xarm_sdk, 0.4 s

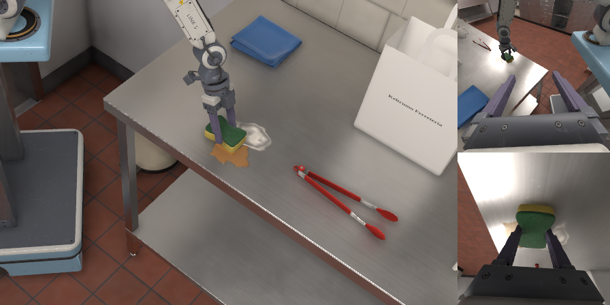R 788 -363 21, 22 -22 -95, 71 71 0, 48. L 602 60 305, -7 -87 -48, -100 4 7, 80. Camera 554 -1338 1195, 15 61 -78, 99 -13 9
right.set_servo_cartesian([787.8, -362.8, 21.3, -179.9, 17.9, 135.0])
right.set_gripper_position(505)
left.set_servo_cartesian([601.9, 59.9, 304.6, 172.0, -60.8, -85.4])
left.set_gripper_position(850)

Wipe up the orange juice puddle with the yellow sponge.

right.set_servo_cartesian([793.5, -368.6, 18.7, -179.9, 17.9, 135.0])
right.set_gripper_position(489)
left.set_servo_cartesian([602.0, 59.9, 304.6, 172.0, -60.8, -85.4])
